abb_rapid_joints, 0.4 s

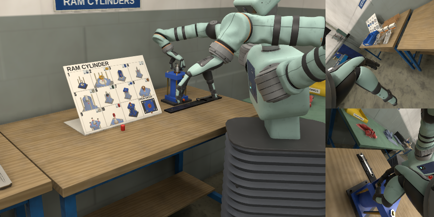R joints 101 86 -106 65 -116 149 -43, 422 -516 156, 1 0 -100, -92 38 -1, 4, tips 12 27 90, 16 50 90, 5 36 58. L joints 74 147 -50 132 129 -69 57, 328 436 308, 0 0 -100, -94 -35 0, 81, tips 13 10 103, 18 -89 104, 3 -90 105. Torso joints 202. Base. Camera 345 1296 576, 8 -94 -33, -100 -9 1
T_ROB_R: MoveAbsJ [100.6,86.0,-105.5,64.8,-115.9,148.6,-42.9], vmax, fine, tool0;
T_ROB_R: g_MoveTo 3.6;
T_ROB_R: Set_thumb [11.9,26.7,89.6];
T_ROB_R: Set_index [15.8,49.8,90.0];
T_ROB_R: Set_middle [5.3,36.1,57.6];
T_ROB_L: MoveAbsJ [73.8,147.2,-49.8,131.5,129.2,-69.5,57.1], vmax, fine, tool0;
T_ROB_L: g_MoveTo 80.6;
T_ROB_L: Set_thumb [12.7,10.3,103.3];
T_ROB_L: Set_index [17.8,-89.0,104.3];
T_ROB_L: Set_middle [3.4,-89.5,105.2];
Set_torso [201.9];
Set_base [0.0,0.0,0.0];

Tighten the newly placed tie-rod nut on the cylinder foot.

T_ROB_R: MoveAbsJ [110.0,86.8,-114.2,79.6,-128.3,142.2,-65.7], vmax, fine, tool0;
T_ROB_R: g_MoveTo 12.1;
T_ROB_R: Set_thumb [14.2,22.2,90.0];
T_ROB_R: Set_index [14.3,56.1,90.9];
T_ROB_R: Set_middle [5.3,36.1,61.8];
